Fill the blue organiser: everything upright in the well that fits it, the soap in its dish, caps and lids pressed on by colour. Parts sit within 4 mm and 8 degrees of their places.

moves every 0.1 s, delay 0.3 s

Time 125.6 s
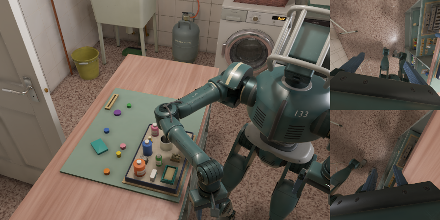C543 R527734374503600491404501474044e499687446 L607689356499600500420499559110e680651347

R452503530502507501500
R453503529501507500500
R452503530501508500500
R452503530502508500500
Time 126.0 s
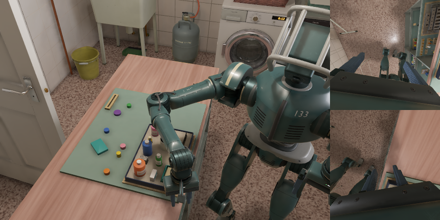C543 R509735385501600494402500483044e493687461 L607689356499600500420499559110e680651347

R453503529502507501500
R453503529502507501500
R452503530502507500500
R452503530501507500500
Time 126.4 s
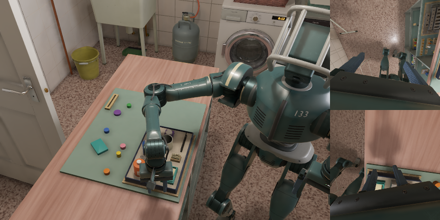C543 R485736399501600496400500495044e490687475 L607689356499600500420499559110e680651347

R452503530501507500500
R452503530502508500500
R452505530502508500500
R454507529501507501500
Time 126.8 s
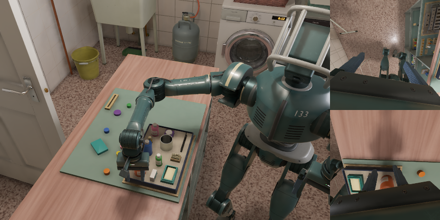C543 R464737412501600498400501506044e489687483 L607689356499600500420499559110e680651347

R457510527501506501500
R462514523501506500500
R475516515501504500500
R488516507501502501500
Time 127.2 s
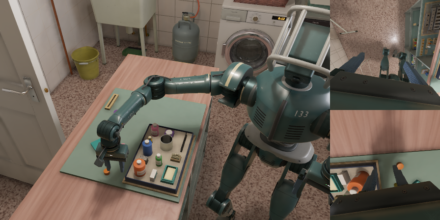C543 R445741424501600499401501516044e489687485 L607689356499600500420499559110e680651347

R496510502
hold
R500500500
hold
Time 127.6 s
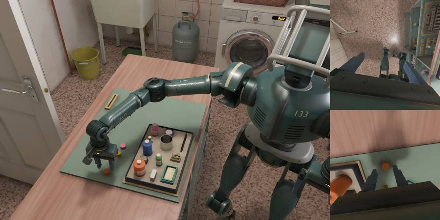C543 R440746427500600501402500519044e489689483 L607689356499600500420499559110e680651347

R500501500
R500508500
R500515500
R500518499
R500516500500500500477
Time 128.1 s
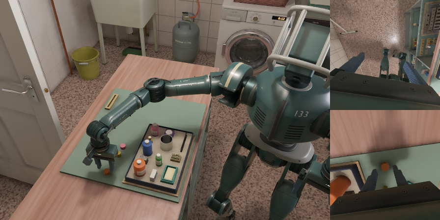C543 R440749427500600501402500519044e490689483 L607689356499600500420499559110e680651347

R500509500
R500503500
R500501500
hold
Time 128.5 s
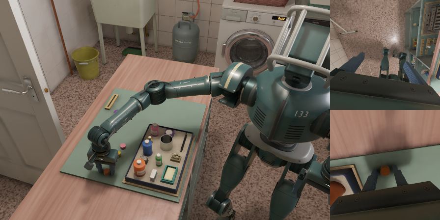C543 R440754427500600501402500519034e490692483 L607689356499600500420499559110e680651347

hold
R500501500500500500494
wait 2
R501490500
R503478500
R508464499
R516457498500499500500e499481513
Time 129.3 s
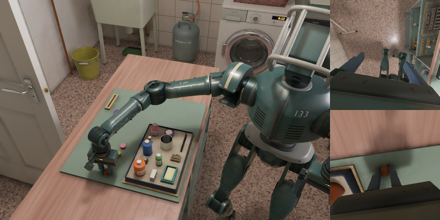C543 R440754427500600501402500519024e490691483 L607689356499600500420499559110e680651347

R528460497500498500500
R538467496500497499500
R545475496500497499500
R548481495500497499500
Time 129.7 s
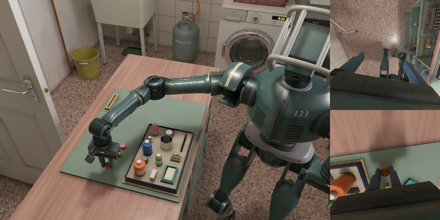C543 R445738427499600500402499518024e489685489 L607689356499600500420499559110e680651347

R545487495500497499500
R539492496501497499500
R527500497
R516505498500499499500
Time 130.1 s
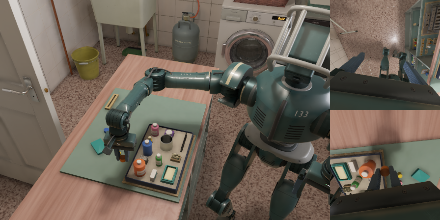C543 R464728425500600500401500514024e490683495 L607689356499600500420499559110e680651347

R507505499
hold
hold
R500501500
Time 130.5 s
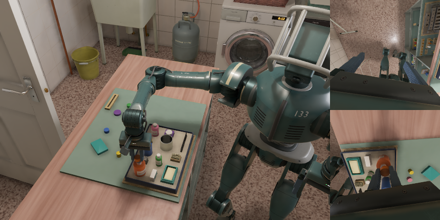C543 R474728424501600501401500511024e490683496 L607689356499600500420499559110e680651347

hold
R500502500
R500503500
R500504500
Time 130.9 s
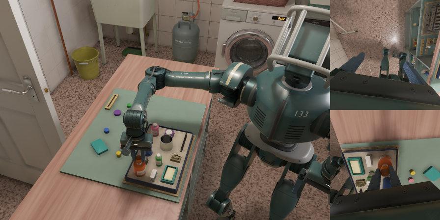C543 R475728424501600501401501511024e490683496 L607689356499600500420499559110e680651347

R500505500
R500506500
R500506500
R500506500
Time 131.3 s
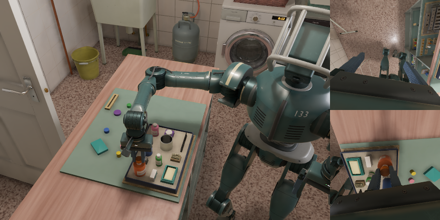C543 R475730424501600501401501511024e490684496 L607689356499600500420499559110e680651347

R500504500
hold
hold
R500503500
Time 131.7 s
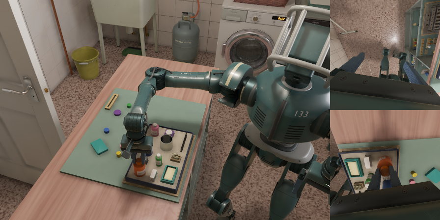C543 R475732424501600501401501511024e490684497 L607689356499600500420499559110e680651347

R500507500
R500509500
R500512500
R500515500
R500517500
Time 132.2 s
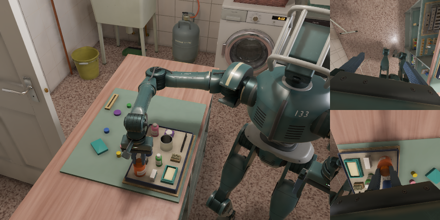C543 R475733424500600500401500511024e490685497 L607689356499600500420499559110e680651347

hold
hold
hold
R500509500
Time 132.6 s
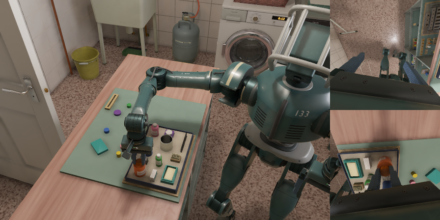C543 R475733424500600500401500511024e490685497 L607689357499600500420499559110e680651347

R500502501501500499511
R500500500
R500500500
hold
hold
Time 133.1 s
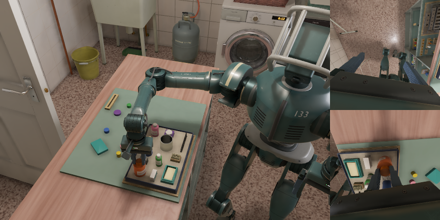C543 R475733424501600501401501511035e490685496 L606689356499600500420499559110e680652347

hold
R499489501
R496480504500500500503
R486481515500501500500
R475489527500502500500
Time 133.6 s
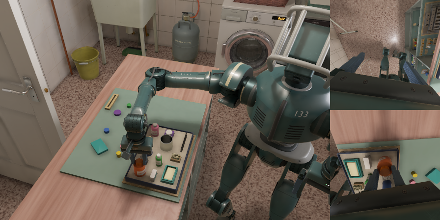C543 R475733424501600501401501511035e490684496 L607689356499600500420499559110e680651347

R468501534500503500500
R465512535500503501500
R465520534500503501500
R468524532500503500500
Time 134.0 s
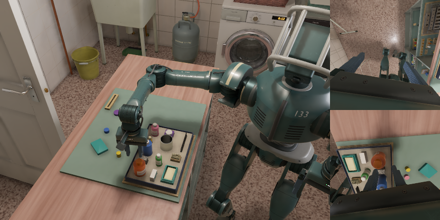C543 R467726432501600501401501513038e491683503 L607689356499600500420499559110e680651347

R475530526500502500500
R484534517500502500500
R492529508
R497521503
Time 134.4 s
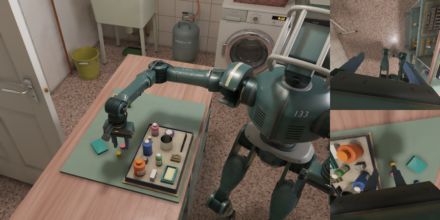C543 R452737447501600500402501518038e493684509 L607689356499600500420499559110e680651347

R500511500
hold
R500500500
hold
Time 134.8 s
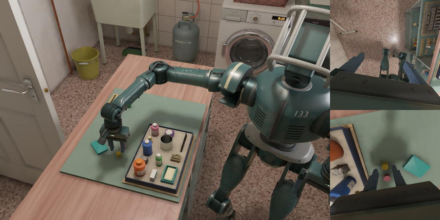C543 R450746450501600500402501519038e494686510 L607689356499600500420499559110e680651347

R500501500
R500507500
R500513500
R500515500
R500512500500500500477
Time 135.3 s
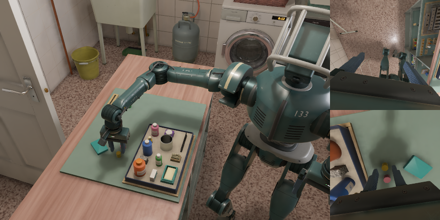C543 R450747449501600500402500519038e494687510 L607689356499600500420499559110e680651347

R500508500
hold
hold
hold
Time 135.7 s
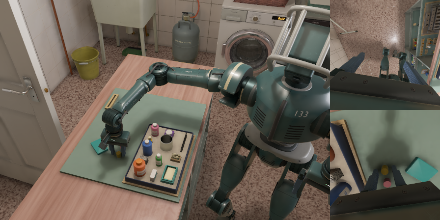C543 R450752450501600500402501519025e494688509 L607689356499600500420499559110e680651347

R501489500
R503477501500500500494
R509465504
R517459507
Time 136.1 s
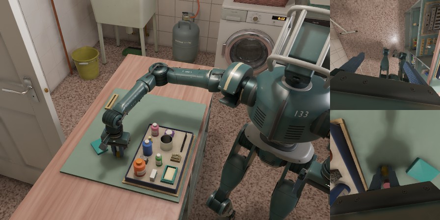C543 R450752450501600501402501519019e494687509 L607689356499600500420499559110e680651347

R529464512500499500500
R539472516500498500500
R545482518
R547490519500499499500
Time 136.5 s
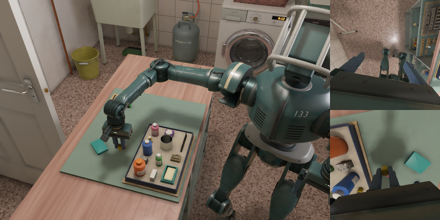C543 R455737452500600500402500519019e496683516 L607689356499600500420499559110e680651347

R545499518500498499500
R539506515
R525513509
R512516504e504501506
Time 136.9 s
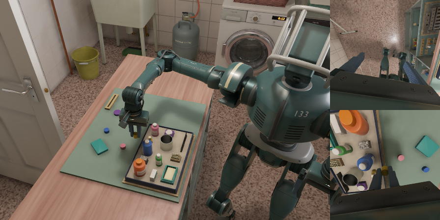C543 R476730460499600500401499516019e504679530 L607689356499600500420499559110e680651347

R503511501e500503501
hold
R500500500
hold
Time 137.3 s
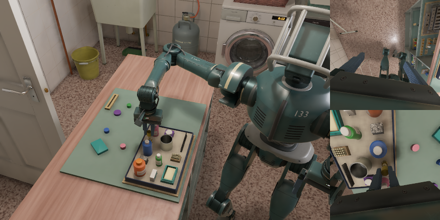C543 R483735463500600500401500516019e507679534 L607689356499600500420499559110e680652347

hold
R500501500
R500503501
R501505501
R500506500501499500500
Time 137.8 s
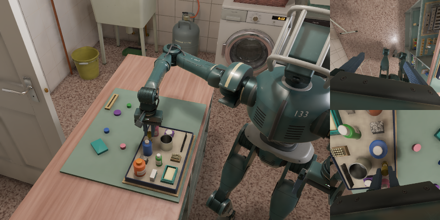C543 R483735463500600500401500516019e507679534 L607689356499600500420499559110e680651347

R500506500
R500505500500500500500
R500505500
R500506500
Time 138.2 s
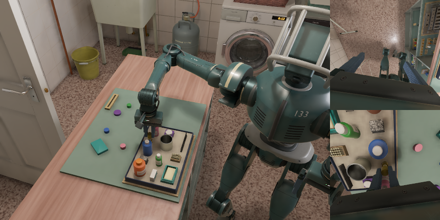C543 R483738463500600501401500515019e507679534 L607689356499600500420499559110e680651347

R500506500
R500505500
R500503500
hold
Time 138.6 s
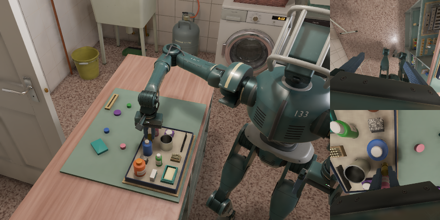C543 R483740463500600501401500515019e507679534 L607689356499600500420499559110e680651347

hold
R500503500
R500507500
R500510500
R500513500
R500515500
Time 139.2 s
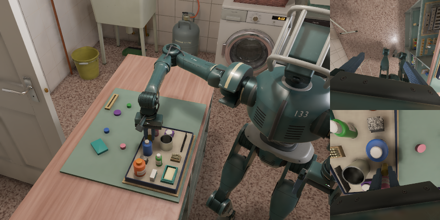C543 R483741463500600500401500515019e507679534 L607689356499600500420499559110e680651347

R500517500
R500518500
hold
hold
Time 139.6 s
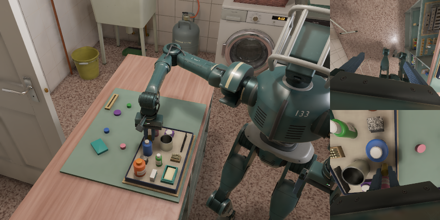C543 R483741463499600500401499515019e507679534 L607689356499600500420499559110e680651347

R500509500
R500502501501500499511
R501500500500500499500
R501498500
hold
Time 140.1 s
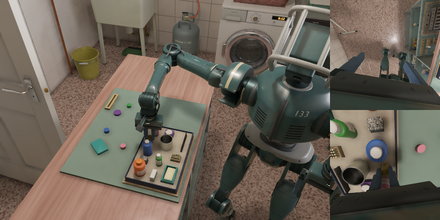C543 R483742463500600501401500515028e507679534 L606690356499600500420499559110e680652347

hold
hold
hold
hold
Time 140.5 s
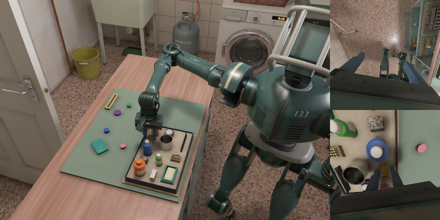C543 R484741463500600500401500515030e507679534 L607689356499600500420499559110e680651347

R498489501
R494478503500499500513
R480475508500498500500
R465478515500497500500
R455490519500496500500
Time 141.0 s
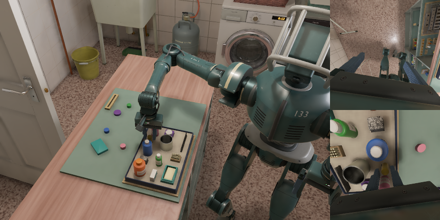C543 R483738464500600500401500515030e508679534 L607689356499600500420499559110e680651347

R451502521501495500500
R451511521501495500500
R451515521500496501500
R451517522500496501500
